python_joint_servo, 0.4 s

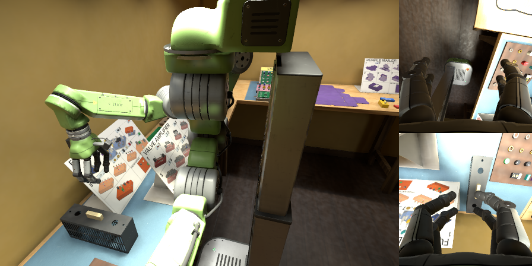R joints -49 31 56 23 122 145 73, 444 221 272, -1 -1 -100, -14 99 -1, 33, tips 18 -24 146, 18 25 147, -18 24 147, -18 -24 147. L joints 96 -29 89 54 118 150 -151, 45 575 203, 0 0 -100, 99 12 0, 126, tips 18 74 147, 18 -74 147, -18 -74 147, -18 74 147. Torso joints 839. Base. Camera -48 608 722, 28 -81 -51, -95 -30 -4
right.servo_j([-0.854, 0.548, 0.978, 0.410, 2.127, 2.538, 1.272])
right.gripper.move(0.033)
right.move_thumb(0.018, -0.024, 0.146)
right.move_index(0.018, 0.025, 0.147)
right.move_middle(-0.018, 0.024, 0.147)
right.move_ring(-0.018, -0.024, 0.147)
left.servo_j([1.668, -0.505, 1.555, 0.938, 2.059, 2.626, -2.636])
left.gripper.move(0.126)
left.move_thumb(0.018, 0.074, 0.147)
left.move_index(0.018, -0.074, 0.147)
left.move_middle(-0.018, -0.074, 0.147)
left.move_ring(-0.018, 0.074, 0.147)
torso.move(0.839)
base.move(0.000, 0.000, 0.000)

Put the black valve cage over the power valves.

right.servo_j([-0.881, 0.809, 0.416, 0.521, 2.388, 2.166, 1.657])
left.servo_j([1.670, -0.507, 1.557, 0.938, 2.059, 2.626, -2.638])
